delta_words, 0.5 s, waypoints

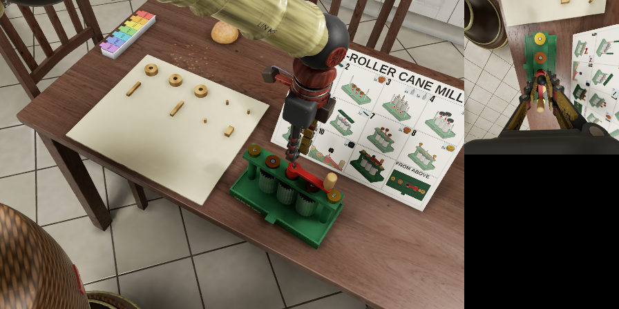R 141 681 494, 0 100 0, 55 0 83, 20. Camera 898, 1 82 57, 100 -1 0

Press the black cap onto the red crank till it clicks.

R right 3 down 13 near 7 tipaway 0 close 9
